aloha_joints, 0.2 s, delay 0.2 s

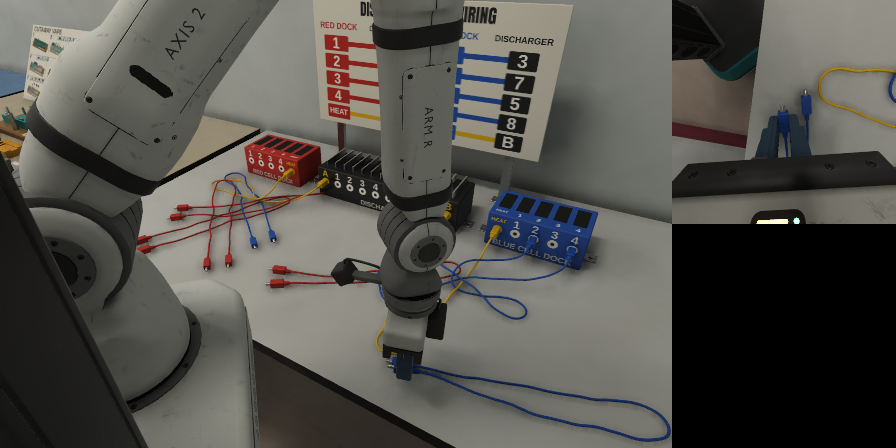R joints 88 38 139 0 3 -150, 74 -330 805, 0 1 -100, 88 -47 0, 12. Torso joints 533. Base. Camera -309 -173 1316, 82 -15 -56, -21 -98 -4
[1.528, 0.661, 2.431, 0.005, 0.056, -2.615, 0.11, 0.533, 0.000, 0.000, 0.000]

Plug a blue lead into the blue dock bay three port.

[1.443, 0.615, 2.225, 0.006, 0.304, -2.083, 0.00, 0.533, 0.000, 0.000, 0.000]
